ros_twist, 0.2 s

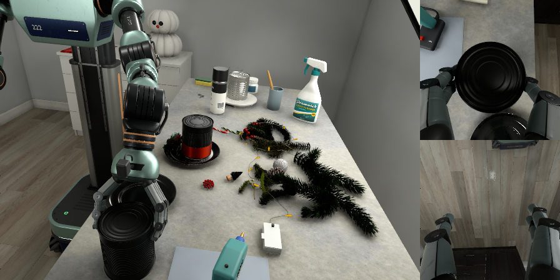R 544 -237 -7, 0 0 -100, 0 100 0, 126, tips 0 -75 146, 12 74 147, -12 74 147. L 741 494 95, 50 0 -87, 0 -100 0, 97, tips 0 59 146, 12 -56 147, -12 -56 147. Camera 1108 673 505, -87 -9 -48, -13 99 7

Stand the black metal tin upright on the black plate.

right_twist: {linear: {x: 0.000, y: 0.000, z: 0.000}, angular: {x: 0.00, y: 0.00, z: 0.00}}
right_gripper: {position: 0.126}
right_thumb: {thumb_x: 0.000, thumb_y: 0.000, thumb_z: 0.000}
right_index: {index_x: 0.000, index_y: 0.000, index_z: 0.000}
right_middle: {middle_x: 0.000, middle_y: 0.000, middle_z: 0.000}
left_twist: {linear: {x: 0.000, y: 0.000, z: 0.000}, angular: {x: 0.00, y: 0.00, z: 0.00}}
left_gripper: {position: 0.080}
left_thumb: {thumb_x: 0.000, thumb_y: -0.078, thumb_z: 0.005}
left_index: {index_x: 0.000, index_y: 0.055, index_z: 0.005}
left_middle: {middle_x: 0.000, middle_y: 0.055, middle_z: 0.005}
